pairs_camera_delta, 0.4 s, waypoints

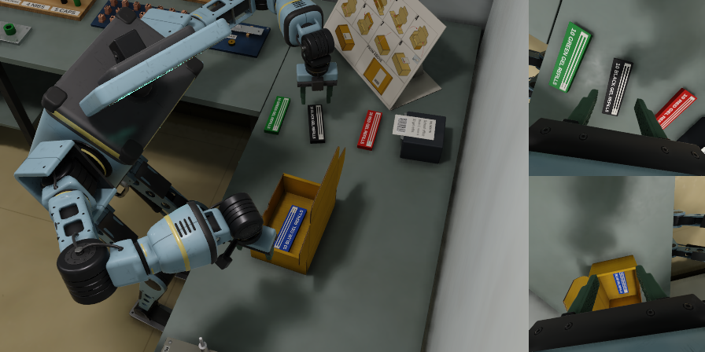R -22 167 1435, 12 43 90, -93 -28 26, 62. L 150 -225 1835, 4 60 80, 100 -4 -2, 62. Base. Camera 2229, -4 -60 -80

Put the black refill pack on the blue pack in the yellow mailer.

R: position x=+1 y=+0 z=+0 | L: position x=+3 y=+27 z=+8 rotation rx=+0.1 ry=-0.1 rz=+0.0 | base forward=+0 left=+0 turn_left=+0.0
